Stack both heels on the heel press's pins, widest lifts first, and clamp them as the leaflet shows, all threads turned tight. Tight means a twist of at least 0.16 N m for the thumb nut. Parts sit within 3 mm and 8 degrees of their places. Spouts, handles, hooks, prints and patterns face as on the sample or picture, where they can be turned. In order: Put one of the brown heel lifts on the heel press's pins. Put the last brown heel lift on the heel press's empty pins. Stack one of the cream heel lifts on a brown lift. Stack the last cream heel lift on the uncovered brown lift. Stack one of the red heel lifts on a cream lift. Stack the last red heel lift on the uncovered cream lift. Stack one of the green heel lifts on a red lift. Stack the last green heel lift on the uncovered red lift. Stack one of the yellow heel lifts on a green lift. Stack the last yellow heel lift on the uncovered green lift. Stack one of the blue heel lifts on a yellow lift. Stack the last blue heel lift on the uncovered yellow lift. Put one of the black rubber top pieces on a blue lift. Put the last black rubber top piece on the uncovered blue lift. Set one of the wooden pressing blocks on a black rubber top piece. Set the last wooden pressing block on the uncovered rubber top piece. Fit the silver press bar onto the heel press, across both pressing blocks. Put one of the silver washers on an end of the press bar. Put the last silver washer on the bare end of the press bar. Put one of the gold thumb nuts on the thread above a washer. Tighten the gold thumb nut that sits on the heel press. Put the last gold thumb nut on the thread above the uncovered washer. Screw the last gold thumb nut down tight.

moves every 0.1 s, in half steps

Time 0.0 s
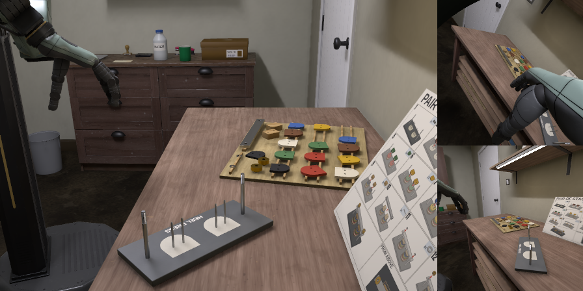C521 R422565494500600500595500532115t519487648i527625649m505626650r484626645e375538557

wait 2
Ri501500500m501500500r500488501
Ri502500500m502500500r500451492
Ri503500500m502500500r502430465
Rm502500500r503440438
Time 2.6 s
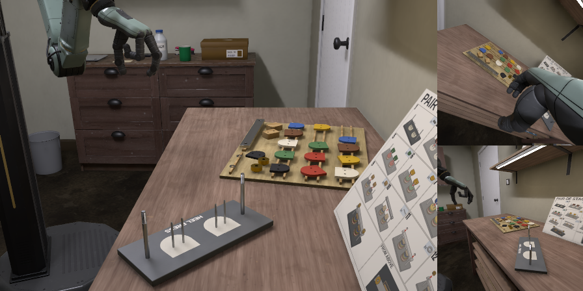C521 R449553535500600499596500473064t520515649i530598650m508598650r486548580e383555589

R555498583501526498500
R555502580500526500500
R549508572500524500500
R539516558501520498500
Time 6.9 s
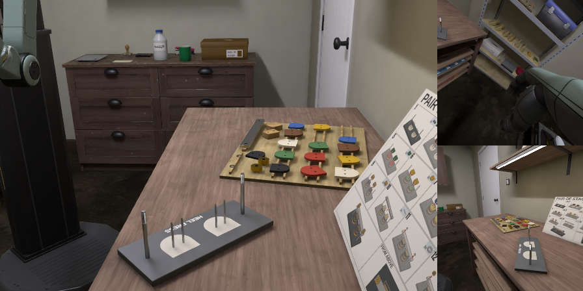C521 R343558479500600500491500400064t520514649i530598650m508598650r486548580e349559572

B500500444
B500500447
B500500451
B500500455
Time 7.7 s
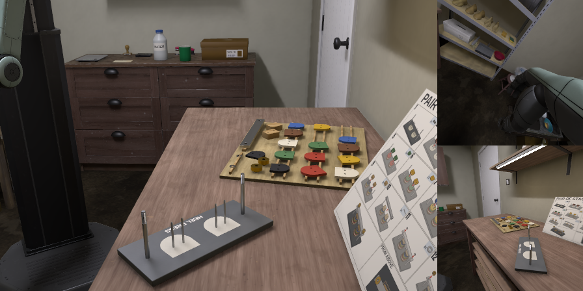C521 R304558483500600500464500407064t520514649i530598650m508598650r486548580e336559571

B500500476
B500500481
B500500486
R503500500500498500500 B500500491
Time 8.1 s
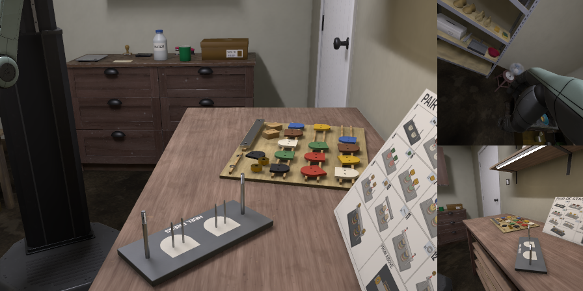C521 R296558486500600500458500409064t520514649i530598650m508598650r486548580e333559571

hold
B503500499
B511500500
B520500501
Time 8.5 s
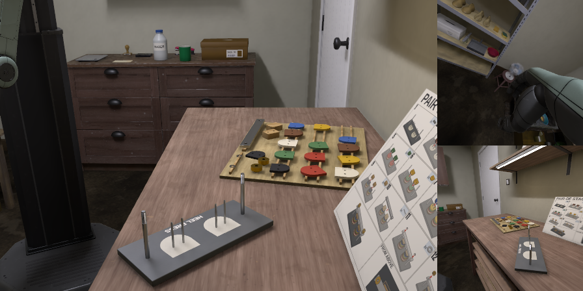C521 R296558485500600500458500409064t520514649i530598650m508598650r486548580e334559569

B528500501
R502502494 B535500501
B542500500
B548500500
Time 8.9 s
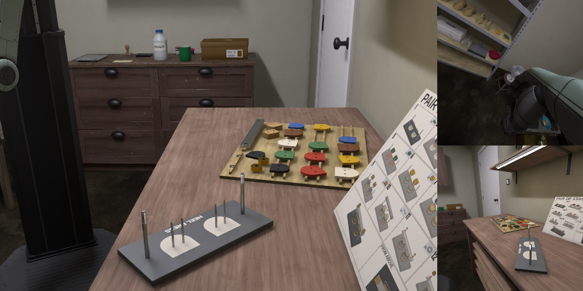C521 R302558471500600500458500409065t520514649i530598650m508598650r486548580e340559556

B553500500
B557500500
B559500500
B560500501
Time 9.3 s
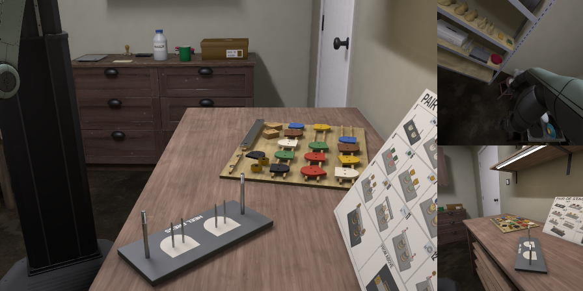C521 R313558448500600500458500409065t520514649i530598650m508598650r486548580e351559533

B560500501
B558500500
B555500500
B551500500
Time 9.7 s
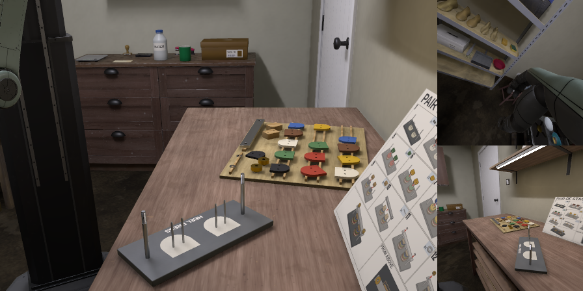C521 R325558424500600500458500409065t520514649i530598650m508598650r486548580e362559509

B546500500
B540500500
B533500500
B525500500
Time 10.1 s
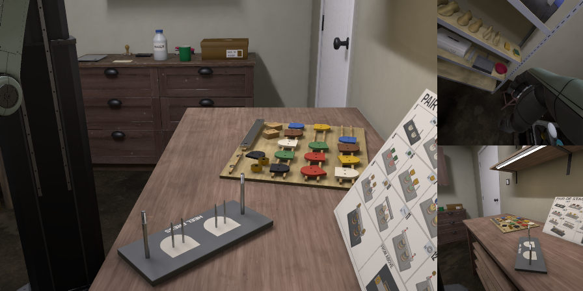C521 R332558407500600500458500409065t520514649i530598650m508598650r486548580e370559493

B516500500
B507500500
B503500504
B504500513
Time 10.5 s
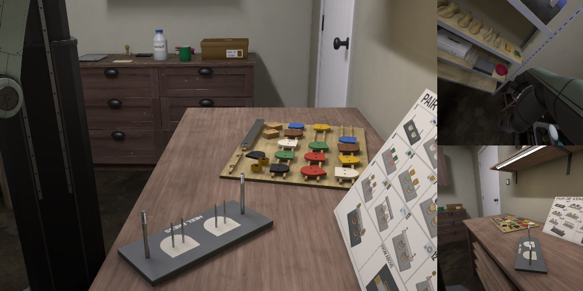C521 R335558403500600500459500409065t520514649i530598650m508598650r486548580e372559488

B507500525
R504502495 B510500536
B513501545
R504500498 B515501552
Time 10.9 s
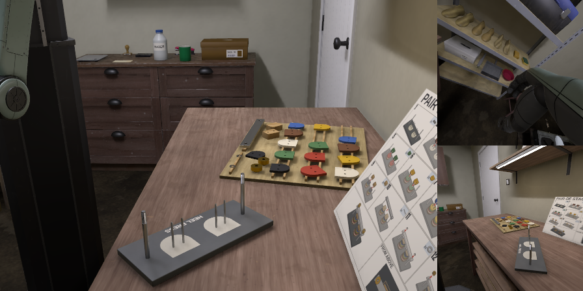C521 R351558396500600500468500405065t520514649i530598650m508598650r486548580e379559484

B517501556
B518501558
B518501560
B517501558
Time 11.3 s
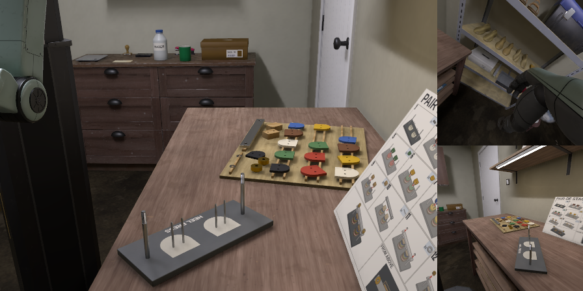C521 R381558386500600500486500401065t520514649i530598650m508598650r486548580e392559478

B516501554
B515501548
B512501540
B509500530
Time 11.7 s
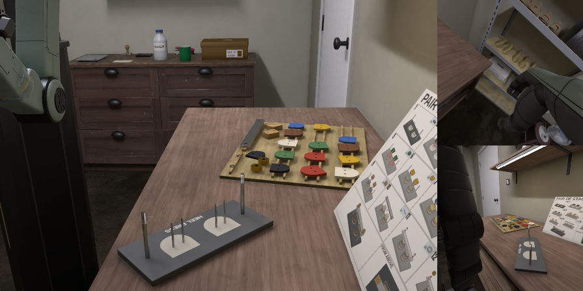C521 R407558383500600500501500400065t520514649i530598650m508598650r486548580e404559475

R497500500 B506500519
B503500509
R496498502
hold
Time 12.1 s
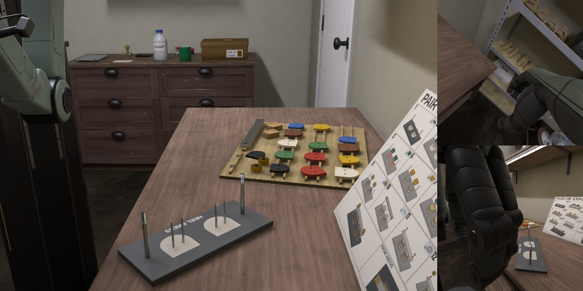C521 R412558382500600500505500400065t520514649i530598650m508598650r486548580e407559475

hold
hold
hold
R506490505t500499500i500501500m500502500
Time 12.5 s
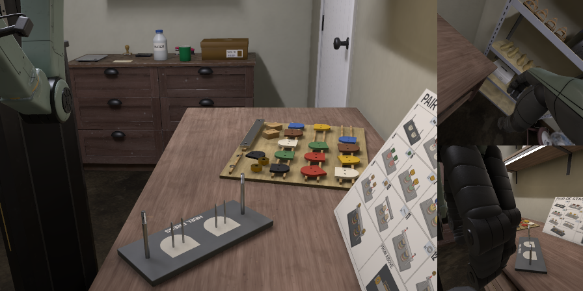C521 R412558382500600500505500400065t520514649i530598650m508598650r486548580e406559475

R515480510500498500500
R533482520500496500500
R549486532500494500500
R567494545500492500500
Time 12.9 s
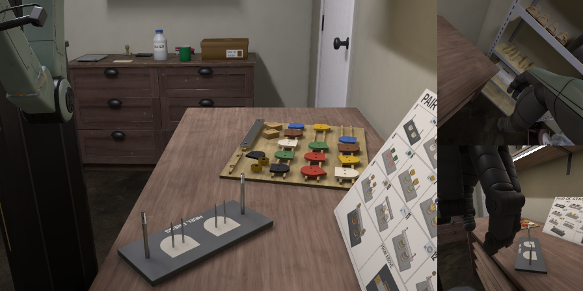C521 R419554387500600500507500400066t520513649i530599650m508599650r486548580e409560476

R580502554500492500500
R585510558500492500500
R586514559501490498500
R586516559501490498500
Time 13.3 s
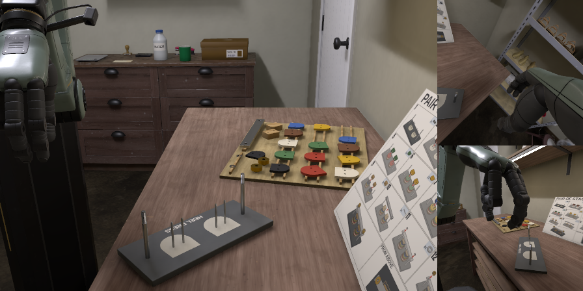C521 R437556400500600499514499401066t520513649i530599650m508599650r486548580e413562485

R586518559501490498500
R586518559501490498500
R585518561501490498500
R585518561501490498500
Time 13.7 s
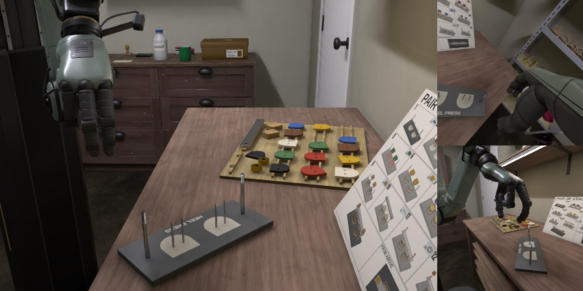C521 R457560413500600499521499402066t520513649i530599650m508599650r486548580e415564494

R583518560501490498500
R583518560501490498500
R585520561501490498500
R585520561501490498500
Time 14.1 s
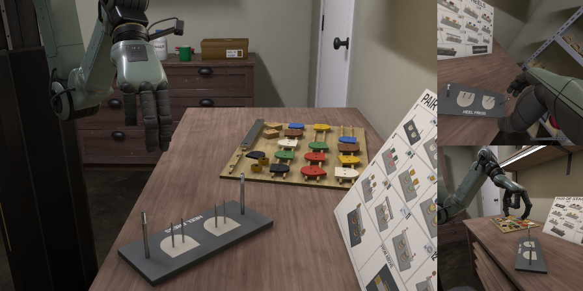C521 R475564427499600499528500404066t520513649i530599650m508599650r486548580e416564499

R584518562501490498500
R584518562501488498500
R584518562501488498500
R584518562501490498500
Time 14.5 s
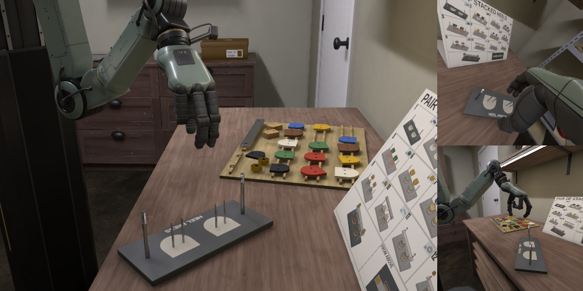C521 R494568442499600499536500407067t520513649i530599650m508599650r486548580e419564501

R584518562501490498500
R582520564501490498500
R582518564501490498500
R582518564501490498500
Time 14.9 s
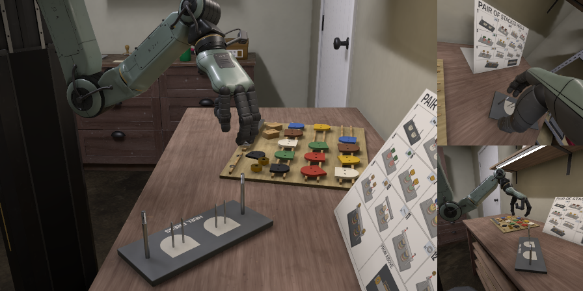C521 R513573456499600499543500410067t520513649i530599650m508599650r486548580e427562502

R582518564501490498500
R581518565501490498500
R581518565501490498500
R581518565501490498500
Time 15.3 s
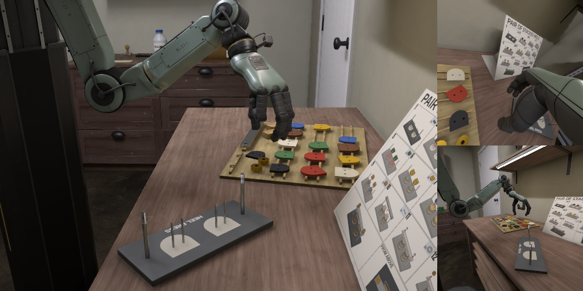C521 R531577471499600499550500413067t520513649i530599650m508600650r486548580e437560504

R579518564501490498500
R581518565501490498500
R580518567501490498500
R580518567501488498500
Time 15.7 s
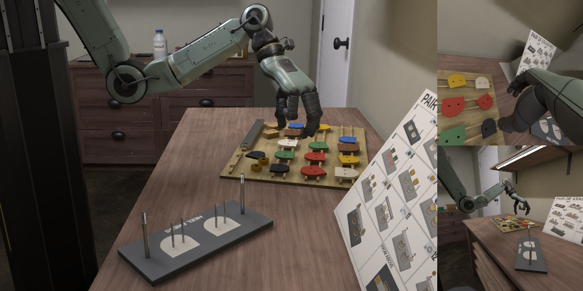C521 R549581486499600499556500417067t520513649i530599650m508600650r486548580e449556508

R580518567501488498500
R580518567501490498500
R578520566501490498500
R578520566503490497500
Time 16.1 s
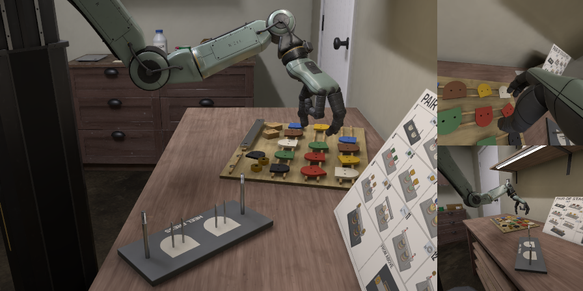C521 R566586502499600499563500422067t520513649i530599650m508600650r486548580e462548514

R577522567503490497500
R572526563500490497500
R565528557500492497500
R556530549501492498500
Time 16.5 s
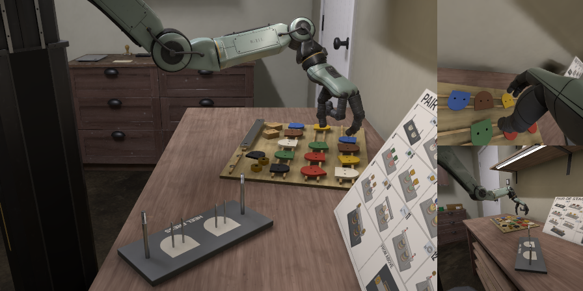C521 R582591517499600499568500427067t520513649i530599650m508600650r486548580e474538520

R545530537501494498500
R530526521
R515520508501498498500
R504514501
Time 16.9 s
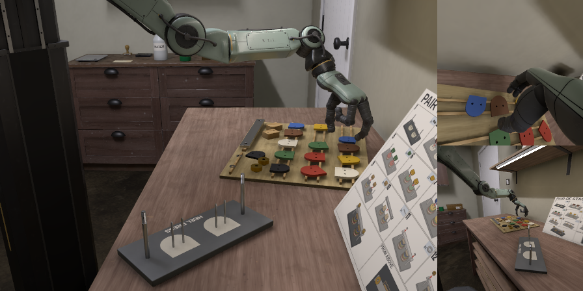C521 R589597523499600499570500429067t520513649i530599650m508600650r486548580e481530524

R503508500
hold
hold
hold
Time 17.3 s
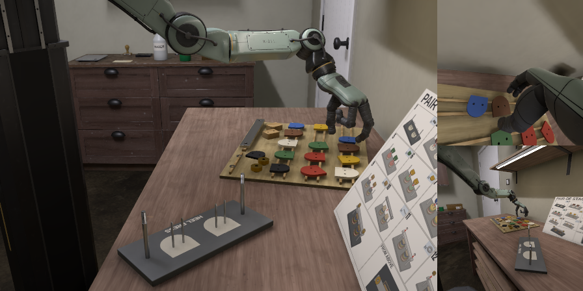C521 R589598523500600500570500429067t520513649i530599650m508600650r486548580e482530524

R498490499m500499500
R498480499
R500482500500496500500
R503492500500492500500
